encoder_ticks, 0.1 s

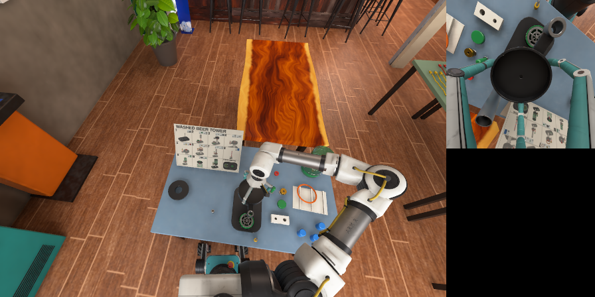R joints 119 49 -120 119 -81 73 161, 417 -157 202, 0 0 -100, 12 99 0, 130, tips 0 -69 199, 62 37 200, -62 37 200. Torso joints 304. Base. Camera 110 -9 1114, 53 0 -85, -2 -100 0
3407,2608,678,3401,1131,2882,3878,130,0,-69,199,62,37,200,-62,37,200,304,0,0,2048

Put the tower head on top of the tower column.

3400,2607,676,3400,1123,2876,3880,115,0,-47,200,33,17,200,-34,19,200,304,0,0,2048
